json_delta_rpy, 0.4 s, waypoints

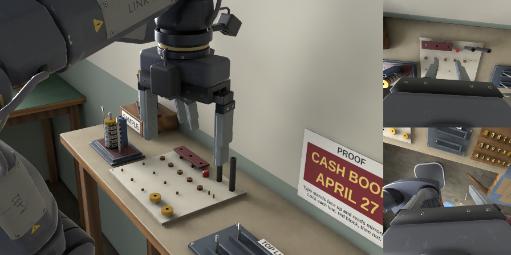R 232 -306 300, 0 0 -100, 0 -100 0, 110. L 587 -30 138, 18 -6 -98, -32 -95 -1, 41. Camera -198 -657 567, 72 56 -41, 62 -79 0

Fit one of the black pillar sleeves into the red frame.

{"right": {"position": {"x": 0.1, "y": -0.3, "z": -0.1}}, "left": {"position": {"x": 10.9, "y": -85.0, "z": -26.5}, "rotation": {"roll": -1.5, "pitch": -3.4, "yaw": 0.0}}}
